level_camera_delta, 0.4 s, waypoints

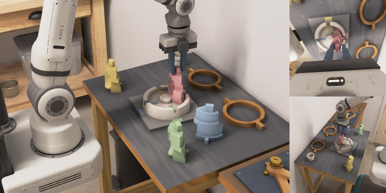R 98 681 1203, 0 100 0, 93 0 37, 27. Camera 832, -1 55 84, 100 1 0

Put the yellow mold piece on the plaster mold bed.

R460455521500527499517
